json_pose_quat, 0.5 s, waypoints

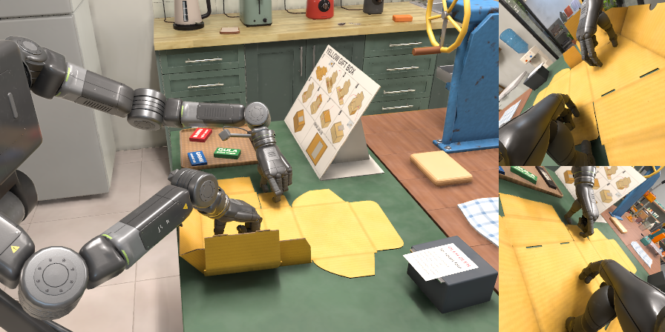R 516 36 17, 1 0 -100, 71 70 1, 70, tips 15 2 124, 24 88 125, 6 88 125, -10 40 66, -21 39 59. L 589 238 0, 4 -9 -99, -41 91 -10, 29, tips 17 -16 107, 16 -77 108, 6 -44 74, -10 -40 66, -21 -39 59. Base. Camera 620 -810 688, -7 87 -49, 100 6 -3
{"right": {"position": [0.516, 0.036, 0.017], "rotation": [0.002, 0.386, 0.923, 0.003], "gripper": 0.070, "thumb": [0.015, 0.002, 0.124], "index": [0.024, 0.088, 0.125], "middle": [0.006, 0.088, 0.125], "ring": [-0.010, 0.040, 0.066], "little": [-0.021, 0.039, 0.059]}, "left": {"position": [0.589, 0.238, 0.000], "rotation": [0.012, -0.210, 0.976, -0.051], "gripper": 0.029, "thumb": [0.017, -0.016, 0.107], "index": [0.016, -0.077, 0.108], "middle": [0.006, -0.044, 0.074], "ring": [-0.010, -0.040, 0.066], "little": [-0.021, -0.039, 0.059]}, "base": [0.000, 0.000, 0.000]}

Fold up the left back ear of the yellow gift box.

{"right": {"position": [0.513, 0.033, -0.002], "rotation": [0.000, 0.386, 0.922, -0.002], "thumb": [0.015, 0.006, 0.125], "index": [0.023, 0.091, 0.125], "middle": [0.006, 0.092, 0.127]}, "left": {"position": [0.591, 0.231, 0.018], "rotation": [0.011, -0.210, 0.976, -0.051], "gripper": 0.027, "thumb": [0.016, -0.017, 0.107], "little": [-0.021, -0.039, 0.060]}}
